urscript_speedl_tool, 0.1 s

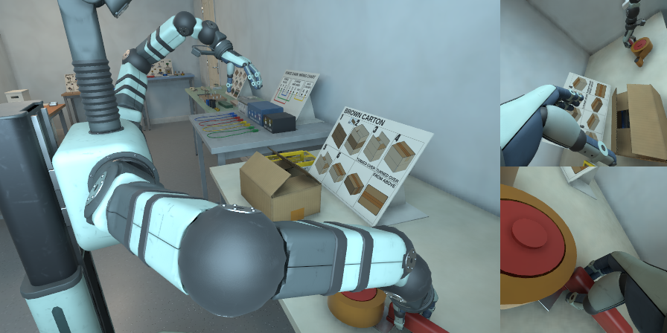R 265 483 403, 0 100 1, 76 0 65, 16, tips 13 23 105, 18 51 105, 4 52 105, -11 51 102. L -29 121 945, 11 99 -5, -88 12 46, 81, tips 13 10 103, 18 -90 104, 3 -90 105, -11 -90 102. Base. Camera 1282, -2 38 93, 100 5 0

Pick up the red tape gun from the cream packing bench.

speedl(in_tool([0.008, 0.000, -0.089, 0.00, 0.00, 0.00]), a=5) # right
rq_move(250) # right
set_thumb([0.000, 0.000, 0.000]) # right
set_index([0.000, 0.000, 0.000]) # right
set_middle([0.000, 0.000, 0.000]) # right
set_ring([0.000, 0.000, 0.000]) # right
speedl(in_tool([-0.002, -0.002, 0.002, 0.00, 0.00, 0.00]), a=5) # left
rq_move(0) # left
set_thumb([0.000, 0.000, 0.000]) # left
set_index([0.000, 0.000, 0.000]) # left
set_middle([0.000, 0.000, 0.000]) # left
set_ring([0.000, 0.000, 0.000]) # left
set_base([0.000, 0.000, 0.00])
